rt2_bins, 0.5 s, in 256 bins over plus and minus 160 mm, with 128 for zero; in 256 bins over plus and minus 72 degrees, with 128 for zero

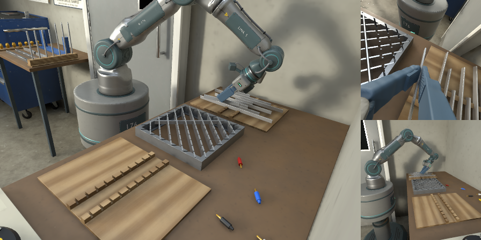R 465 213 897, -63 -15 -76, -26 96 2, 3. Base. Camera 954 -575 1273, -59 66 -47, 72 69 6

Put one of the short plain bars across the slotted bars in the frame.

0 100 62 131 129 129 163 255 128 128 128
